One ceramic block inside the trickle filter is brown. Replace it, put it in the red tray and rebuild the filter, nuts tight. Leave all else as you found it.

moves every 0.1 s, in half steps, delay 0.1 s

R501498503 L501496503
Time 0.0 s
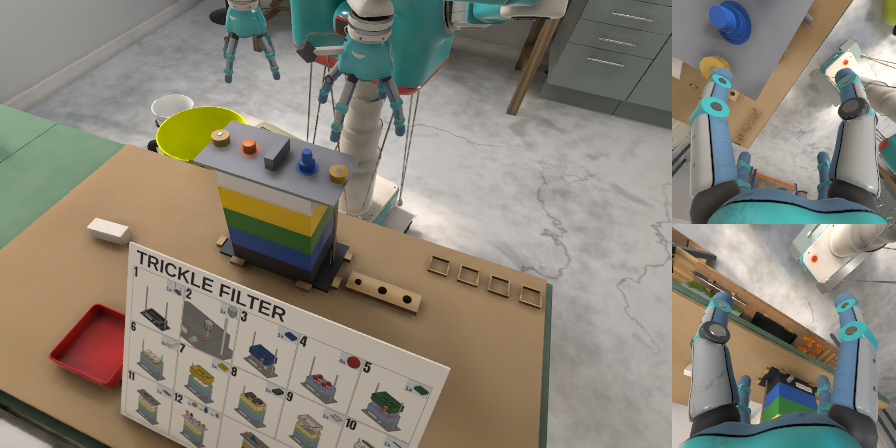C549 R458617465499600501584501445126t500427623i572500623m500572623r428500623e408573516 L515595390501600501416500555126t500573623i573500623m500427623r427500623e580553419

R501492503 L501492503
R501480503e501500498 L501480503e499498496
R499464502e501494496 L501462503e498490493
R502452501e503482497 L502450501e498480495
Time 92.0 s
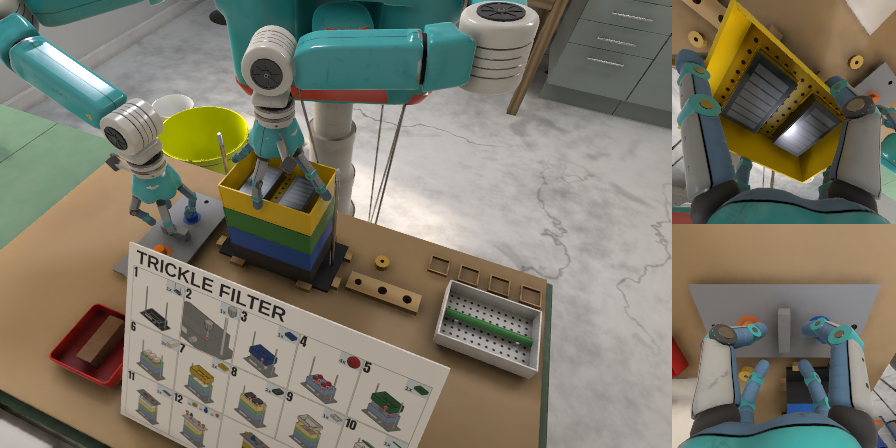C549 R425654383500600500592500539053t500467623i534500623m500533623r466500623e368572418 L482621377499600500453500412114t500563624i593500612m500436624r409500613e555560379

hold
hold
hold
L501500503t500478502i497500503m500532501r502500501
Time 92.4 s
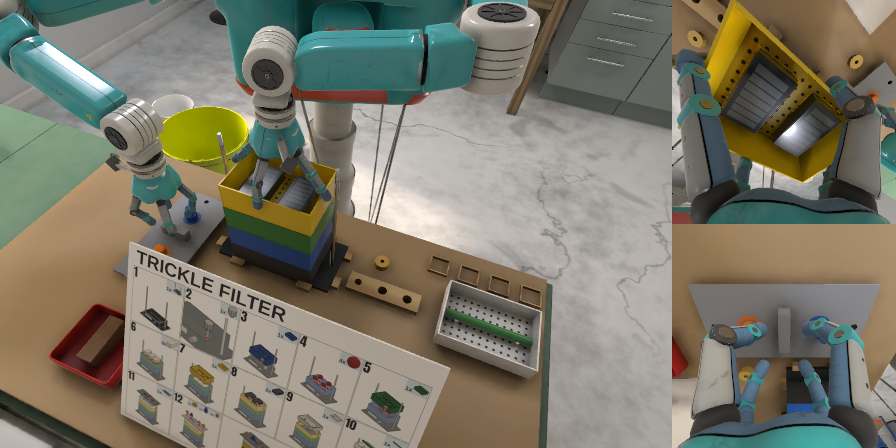C549 R425654383500600500592500539053t500467623i534500623m500533623r466500623e368572418 L482621377499600500453500412114t500563624i593500612m500436624r409500613e555560379

Lt500495501i499500501m500508502r501500501
L499498502499502497500t500501500i499500500m500499500r500500501
L499498502t500502500i501500499m500498500
Lt500503500m500497500
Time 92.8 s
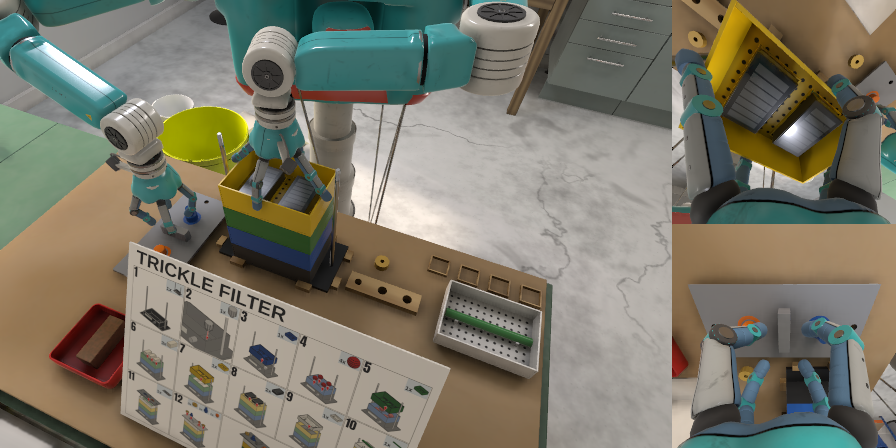C549 R425654383500600500592500539053t500467623i534500623m500533623r466500623e368572418 L482621377500600500452500412119t500566624i593500612m500434624r409500613e555560379

Lt500505500m500496500r501500500
Lt500507500i504500496m500496500r499500499
Lt500505500i505500496r495500496
Lt500502500m500498500r496500497
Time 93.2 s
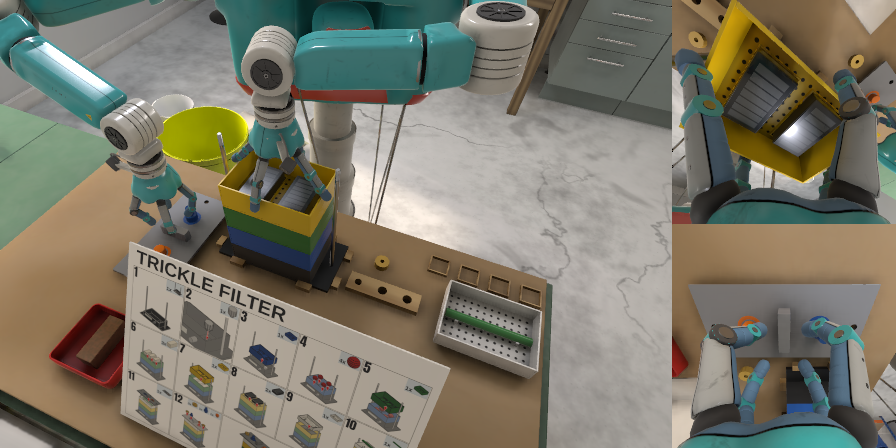C549 R425654383500600500592500539053t500467623i534500623m500533623r466500623e368572418 L482621377500600500452500412126t500573624i594500611m500428624r408500612e554560379

Li503500497r496500497
L499492502i500500499r497500497
L499478502
L501458503
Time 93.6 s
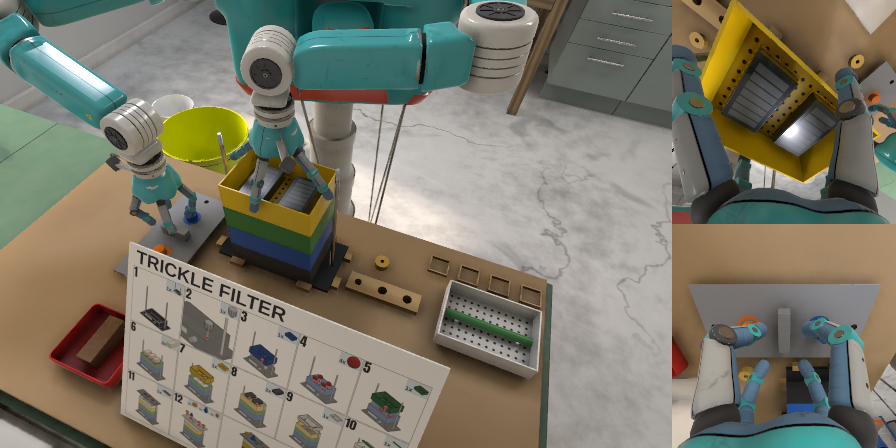C549 R425654383500600500592500539053t500467623i534500623m500533623r466500623e368572418 L482620377500600500452500412126t500573624i596500609m500427624r406500610e554559379

L501434503i500500501r497500497
L503414499i499500501
L510404489i500500501m500500499
L524412475
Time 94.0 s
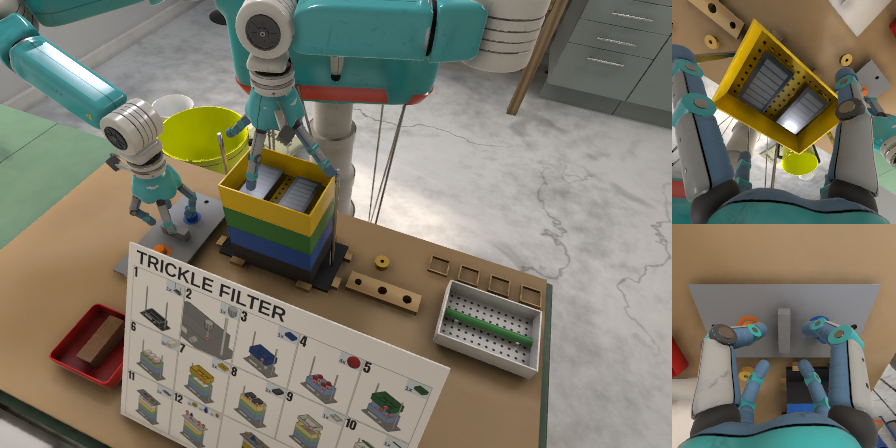C549 R425654383500600500592500539053t500467623i534500623m500533623r466500623e368572418 L483603376500600500452500412126t500573624i595500610m500428624r406500611e556549380

L546446449i502500498
L565478428
L572496420
L574502420
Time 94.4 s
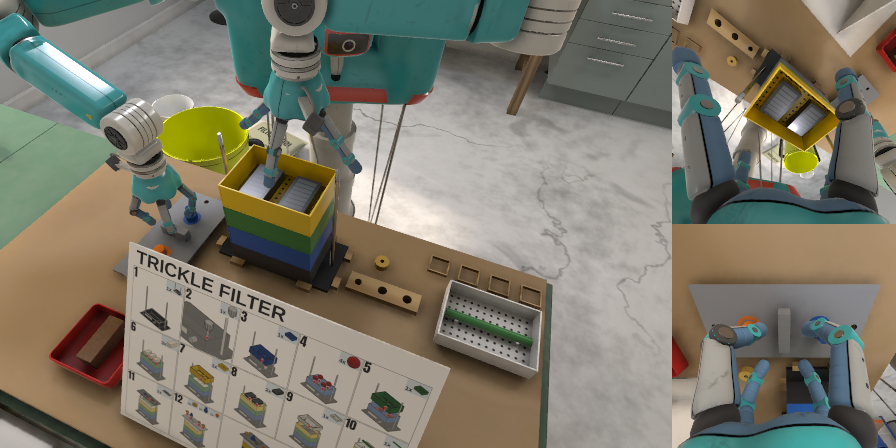C549 R425654383500600500592500539053t500467623i534500623m500533623r466500623e368572418 L493596364500600500452500412126t500573624i595500610m500427623r406500610e563546379

L577512428
L583520436
L588532447
L590542456
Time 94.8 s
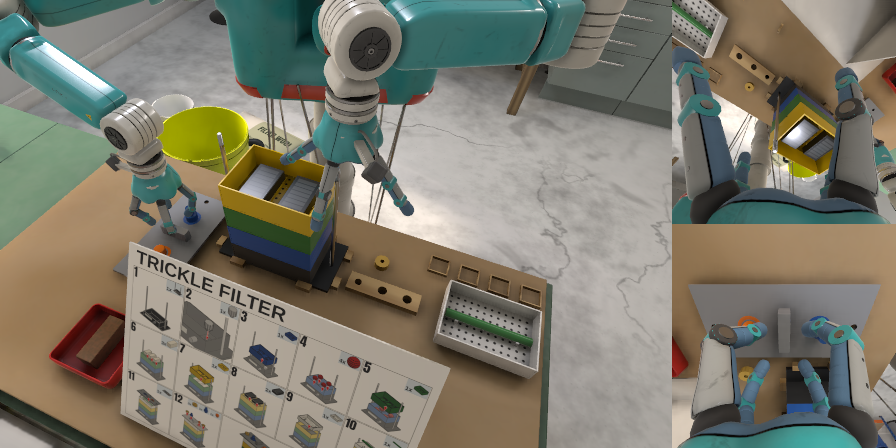C549 R425654383500600500592500539053t500467623i534500623m500533623r466500623e368572418 L513601347500600500452500412126t500573624i595500610m500427623r406500610e579550378

L587550470
L589556479
L586560485
L586560487
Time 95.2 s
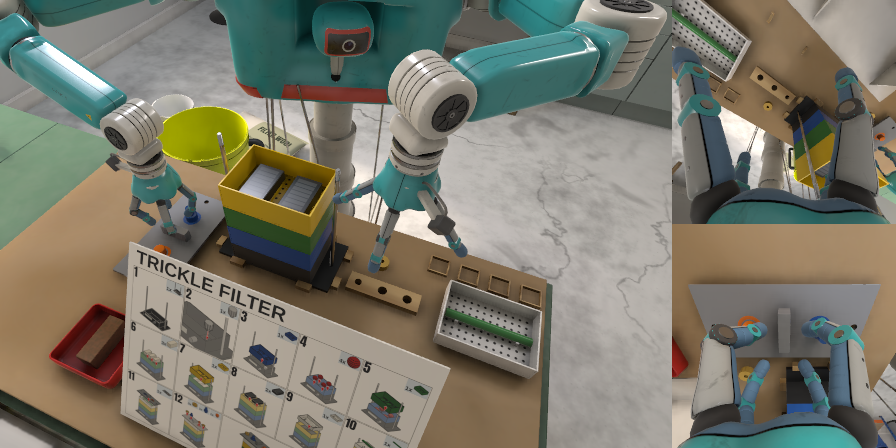C549 R425654383500600500592500539053t500467623i534500623m500533623r466500623e368572418 L532614341500600500452500412126t500573624i595500610m500427623r406500610e594557379

L586560487
L586560487
L588560487500498500500
L588560485
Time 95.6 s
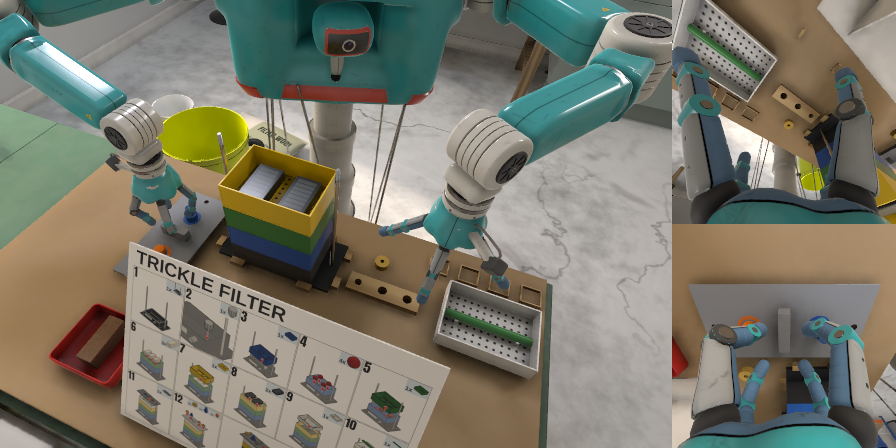C549 R425654383500600500592500539053t500467623i534500623m500533623r466500623e368572418 L551627338500600501453500412126t500573624i595500610m500427623r406500610e607564384

L586560485
L586560487498500499500
L583558488
L572550490
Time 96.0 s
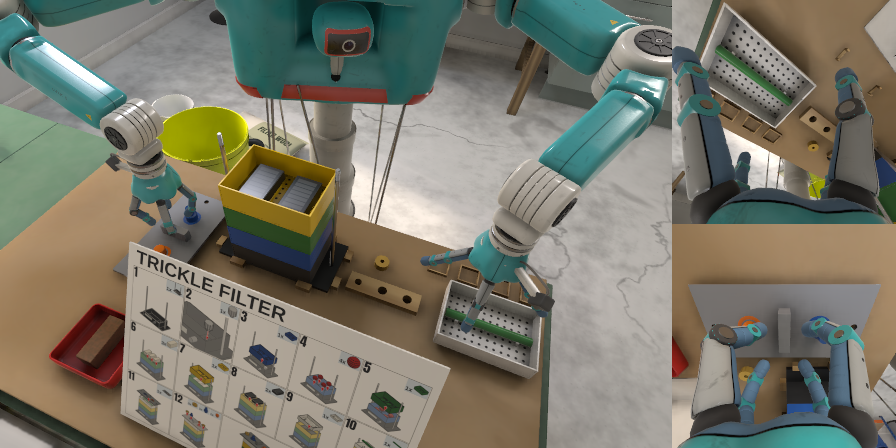C549 R425654383500600500592500539053t500467623i534500623m500533623r466500623e368572418 L568639335500600500453500412126t500573624i595500610m500427623r405500610e614569387

L554536492
L534520495
L516506497
L504500501
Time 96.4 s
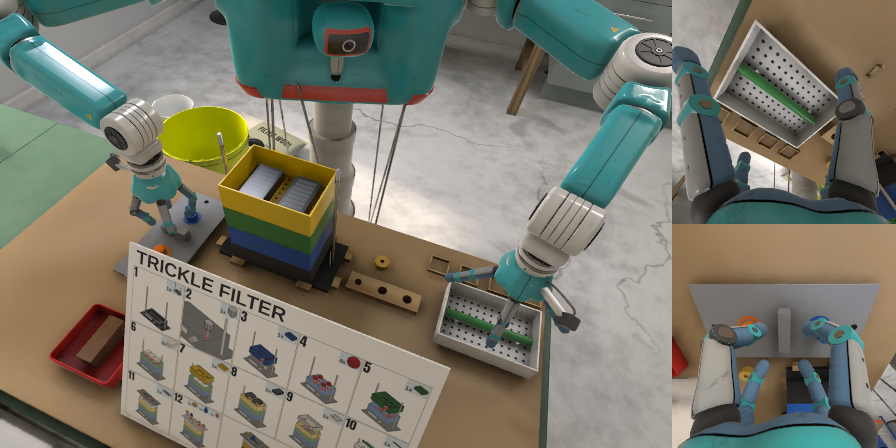C549 R425654383500600500592500539053t500467623i534500623m500533623r466500623e368572418 L578647333500600500453500412126t500573624i595500610m500427623r405500610e618573391

L499498502
hold
L499502502
L499514504500502500500
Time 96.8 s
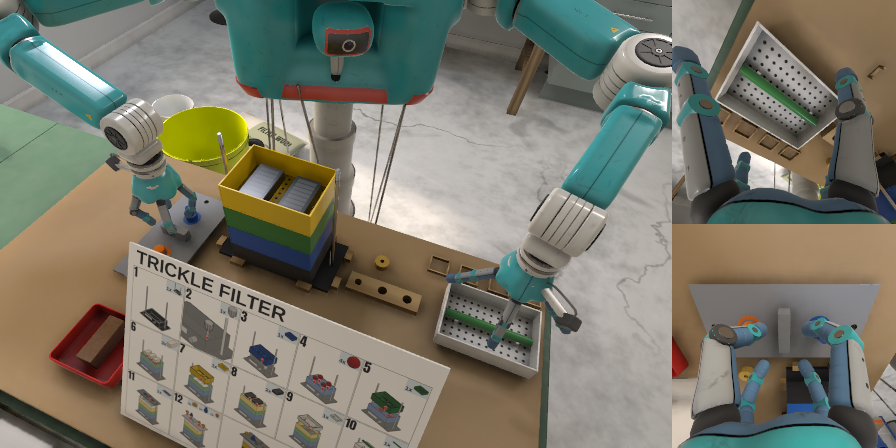C549 R425654383500600500592500539053t500467623i534500623m500533623r466500623e368572418 L578647333500600500453500412126t500573624i595500609m500427623r405500610e618573391

L500530506
L501540504500502500500
L499542502
L499542502
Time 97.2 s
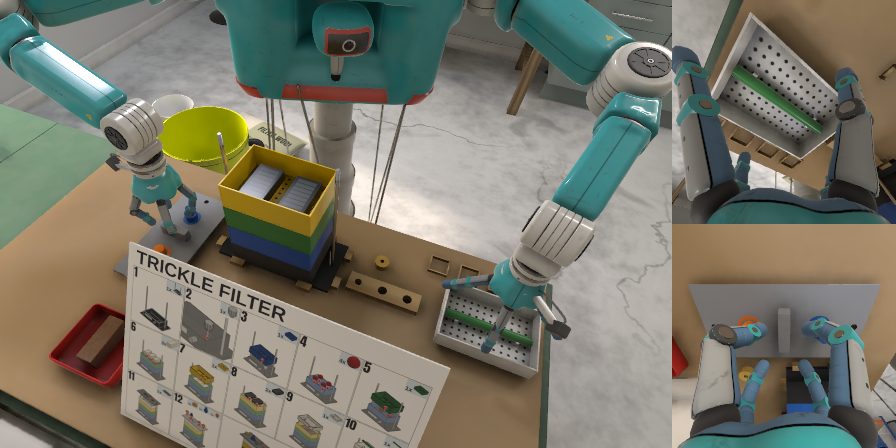C549 R425654383500600500592500539053t500467623i534500623m500533623r466500623e368572418 L578654334500600500452500413126t500573624i595500609m500427623r405500610e617576391

L500540500
L502532501
L499518502
L499506502
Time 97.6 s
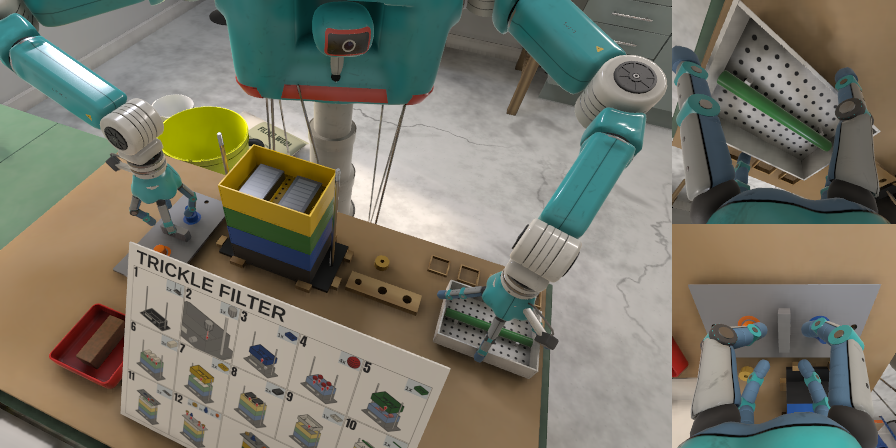C549 R425654383500600500592500539053t500467623i534500623m500533623r466500623e368572418 L578663334500600500452500413126t500573624i595500609m500427623r405500610e615582390

hold
hold
Lt500498499i501500499m500503500r499500499
Lt500489499m500511500
Lt500488499m500513500
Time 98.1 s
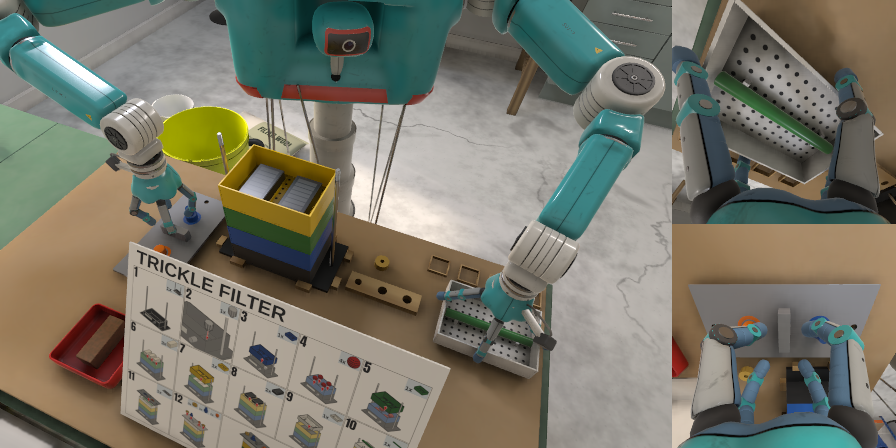C549 R425654383500600500592500539053t500467623i534500623m500533623r466500623e368572418 L578663334500600500452500413125t500569623i595500610m500432623r405500610e615582390

Lt500490500m500505500
Lt500493503i500500499m500514504r500500499
Lt500481505i498500502m500534504r502500502
Lt500471503i495500504m500552498r504500503
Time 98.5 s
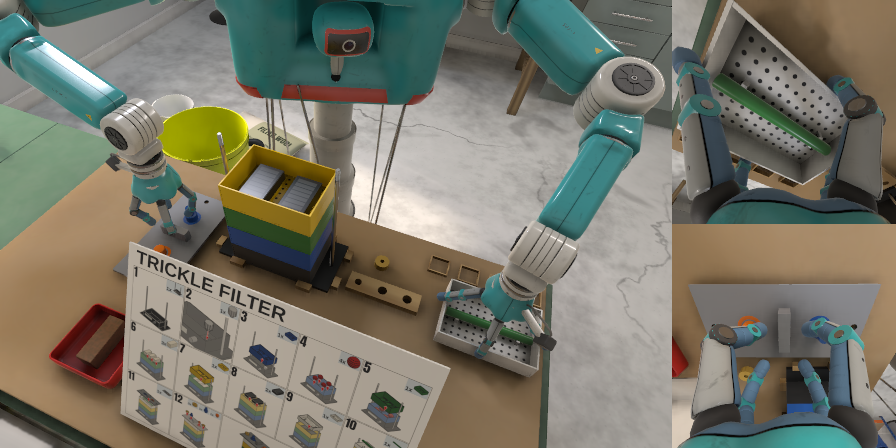C549 R425654383500600500592500539053t500467623i534500623m500533623r466500623e368572418 L578663334500600500452500413117t500564624i594500610m500434623r406500611e615582390

L500488500t500470502i494500505m500550497r505500504
L500472500t500467499i493500505m500551494r505500504
L497446503i494500504r505500504
L492422505i494500505r506500504
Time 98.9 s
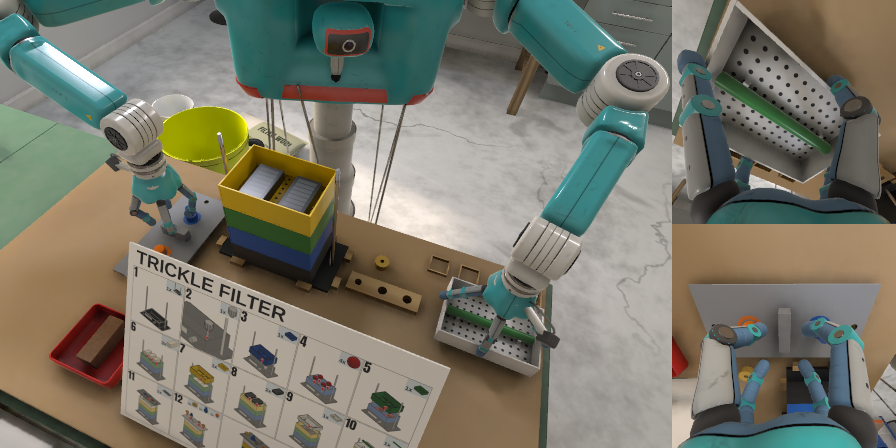C549 R425654383500600500592500539053t500467623i534500623m500533623r466500623e368572418 L578660334500600500452500412115t500564624i592500612m500436624r409500613e615581390

L479410511i495500504m500550494
L462406518
L449408524
L443410528i493500505
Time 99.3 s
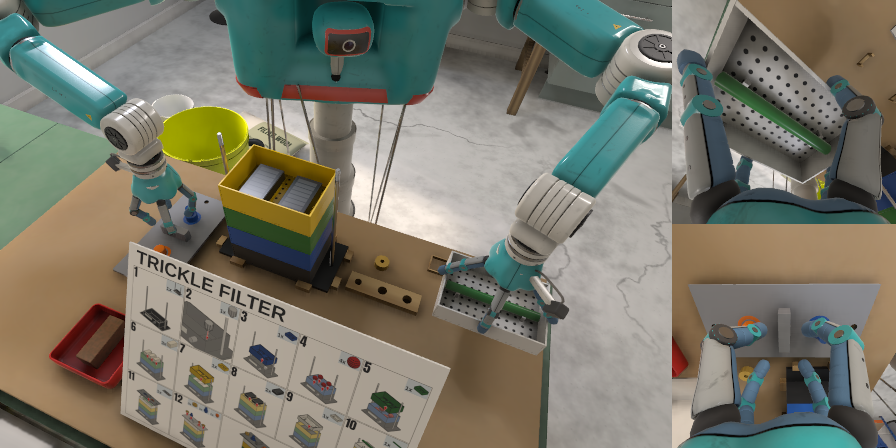C549 R425654383500600500592500539053t500467623i534500623m500533623r466500623e368572418 L572641336500600500452500413114t500564624i592500612m500436624r410500613e618571390

L440412529
L438412529
L438414529i495500504
L440412529
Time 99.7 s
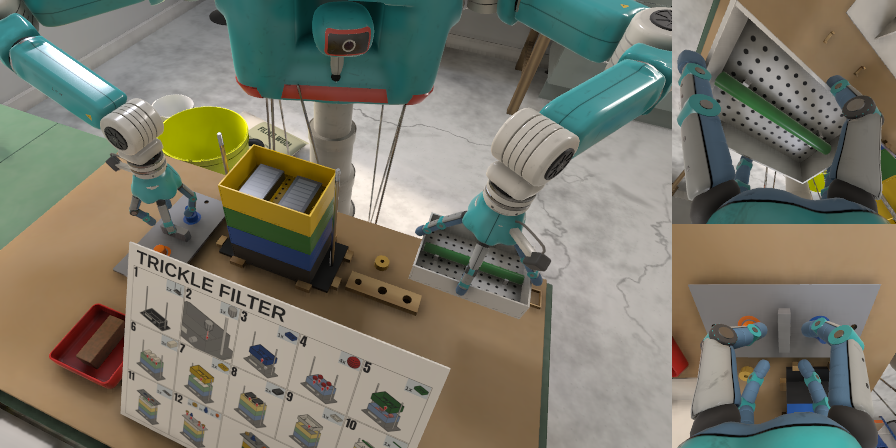C549 R425654383500600500592500539053t500467623i534500623m500533623r466500623e368572418 L559623342500600500452500412114t500564624i592500612m500436624r410500613e616562388

L440414529
L440414529i493500505
L438414529
L436416530
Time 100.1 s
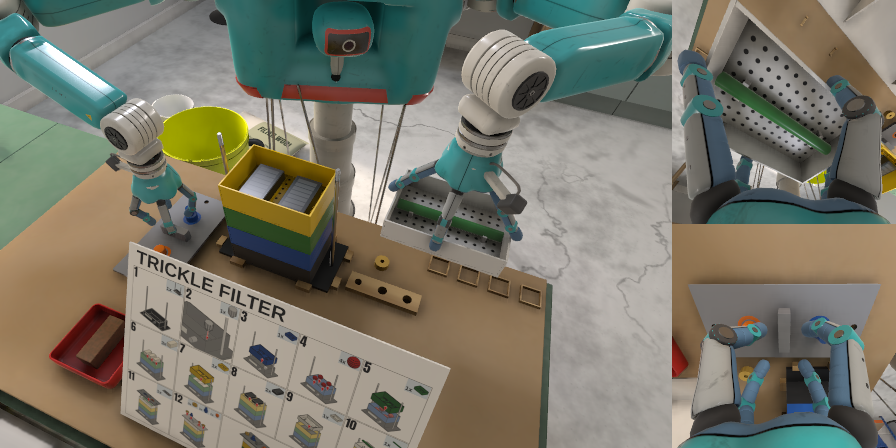C549 R425654383500600500592500539053t500467623i534500623m500533623r466500623e368572418 L546604348500600500452500412114t500564624i592500612m500436624r410500613e609554385

L430424534i495500504
L423432536
L417444540
L410456542i493500505
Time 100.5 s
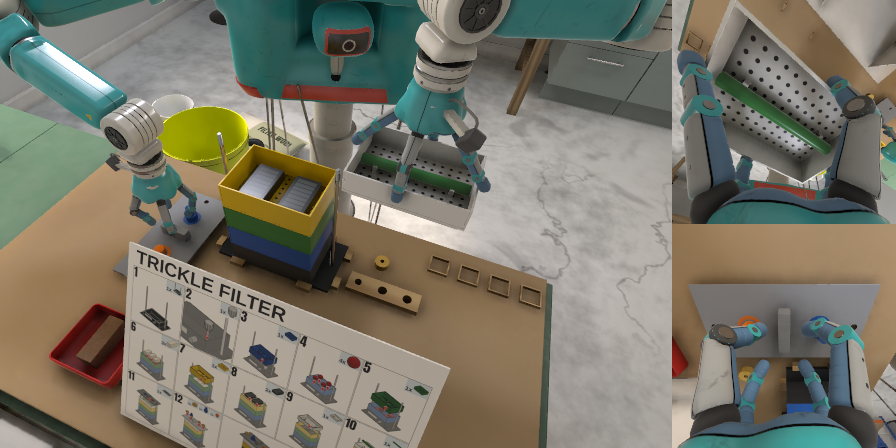C549 R425654383500600500592500539053t500467623i534500623m500533623r466500623e368572418 L530589355500600500452500412114t500564624i592500612m500436624r410500613e599545382

L408470543500498500500
L404482546
L403494545i495500504
L403502545
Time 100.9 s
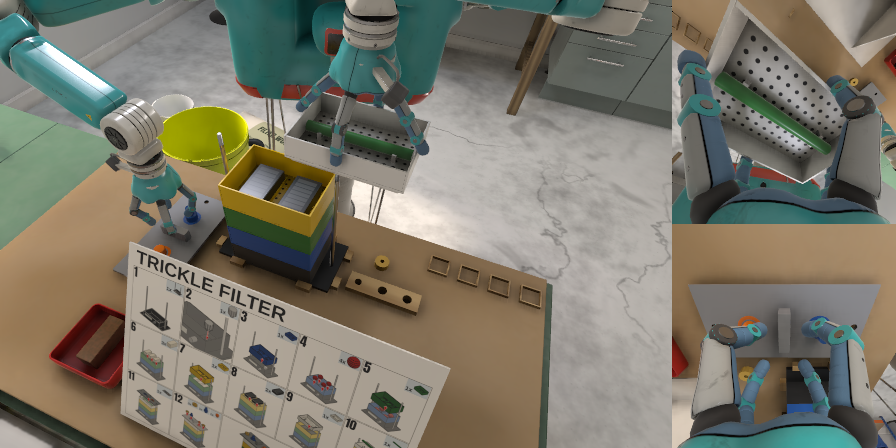C549 R425654383500600500592500539053t500467623i534500623m500533623r466500623e368572418 L507584366500600500452500412114t500564624i592500612m500436624r410500613e577540380

L403506545
L403508544i493500505
L418524538
L438548531
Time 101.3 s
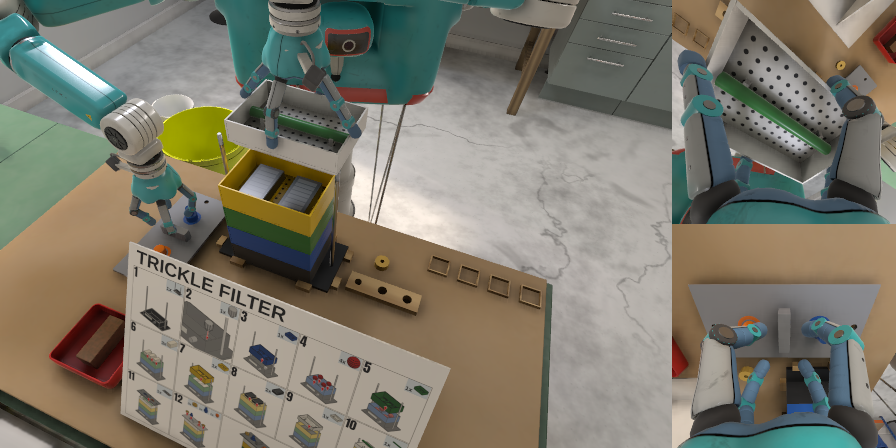C549 R425654383500600500592500539053t500467623i534500623m500533623r466500623e368572418 L489586374501600500452500412114t500564624i592500612m500436624r410500613e563539381

L462566518i495500504
L486574508
L499564502
L502548501i493500505
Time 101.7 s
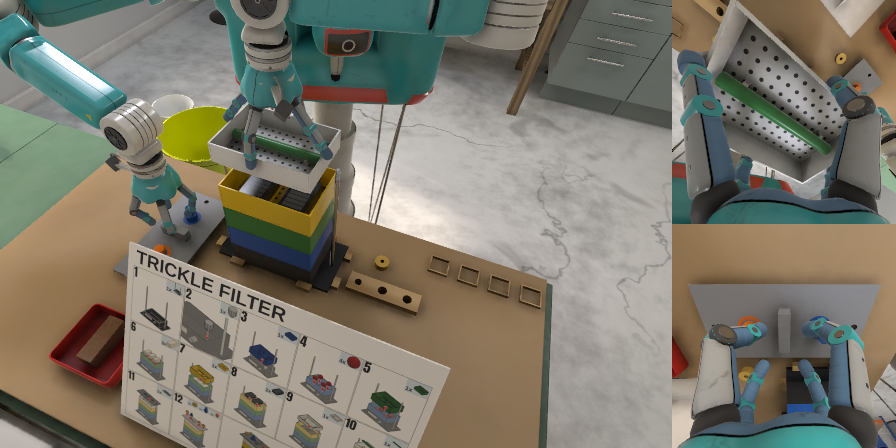C549 R425654383500600500592500539053t500467623i534500623m500533623r466500623e368572418 L482603377500600500452500412114t500564624i592500612m500436624r410500613e554548380

L499526502
hold
Li495500504
hold
hold
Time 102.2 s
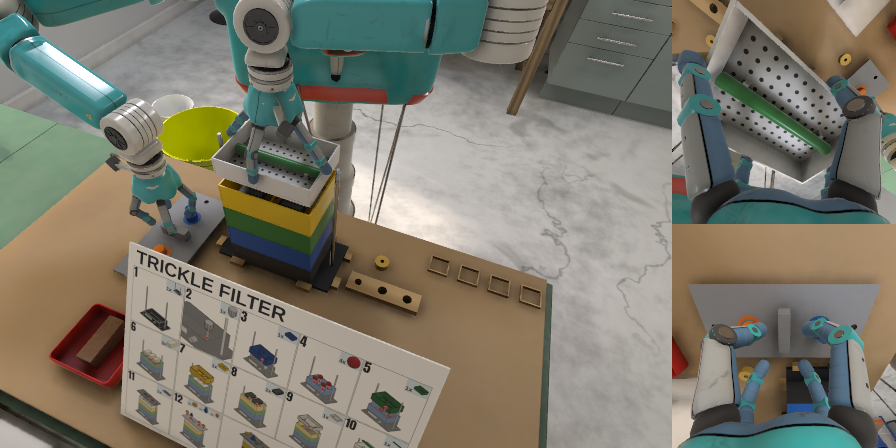C549 R425654383500600500592500539053t500467623i534500623m500533623r466500623e368572418 L482607377500600500452500412114t500564624i592500612m500436624r410500613e554550380

L501504503i493500505
L501514503
L501518503
L501514503i495500504
